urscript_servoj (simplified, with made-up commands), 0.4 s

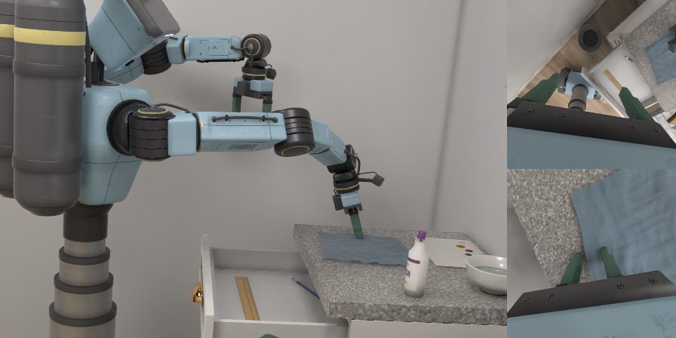R joints 94 24 -124 52 94 -62 74, 644 -313 816, 23 -23 -94, -69 -72 0, 36. L joints 114 2 -96 62 -66 97 -120, 486 -20 1072, 0 0 -100, 0 -100 0, 110. Torso joints 206. Camera -844 -1512 1380, 66 72 -21, 75 -66 8
right: servoj([1.6468, 0.4165, -2.1556, 0.9073, 1.6434, -1.0798, 1.2999])
right: rq_move(171)
left: servoj([1.9924, 0.0386, -1.6789, 1.0870, -1.1559, 1.6878, -2.0914])
left: rq_move(0)
set_torso([0.206])

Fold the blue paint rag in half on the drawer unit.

right: servoj([1.6426, 0.4200, -2.1582, 0.9144, 1.6387, -1.0730, 1.3066])
right: rq_move(255)
left: servoj([1.9915, 0.0364, -1.6793, 1.0816, -1.1561, 1.6889, -2.0944])
